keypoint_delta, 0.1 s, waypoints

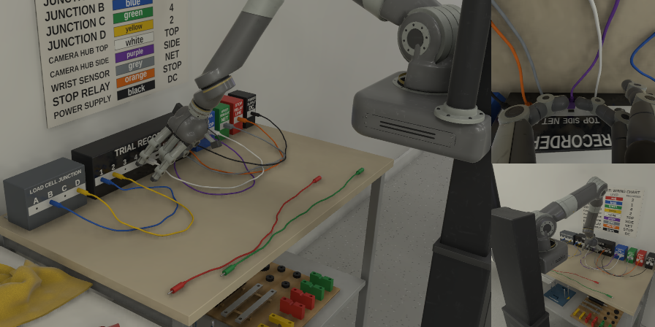R -185 709 1658, -44 87 22, -55 -6 -83, 9, tips 0 -19 159, 30 95 176, 0 13 161, -30 94 176. Base. Camera 761, 1 40 92, 100 -3 0

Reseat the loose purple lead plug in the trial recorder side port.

R491499504496499493506501508t500510494i500500500m500484491r500500500 B500500500
